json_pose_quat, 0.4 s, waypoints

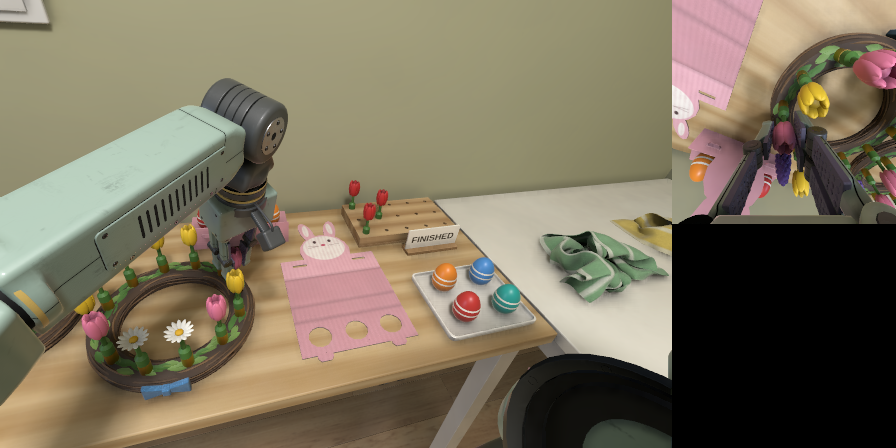R 668 -93 91, 26 -3 -96, 9 100 -1, 24. Camera 311 132 455, 49 -66 -58, -77 -64 8
{"arm": {"position": [0.668, -0.093, 0.091], "rotation": [0.133, 0.045, 0.990, -0.009], "gripper": 0.024}}

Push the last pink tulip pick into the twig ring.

{"arm": {"position": [0.668, -0.093, 0.089], "rotation": [0.131, 0.045, 0.990, -0.008], "gripper": 0.039}}
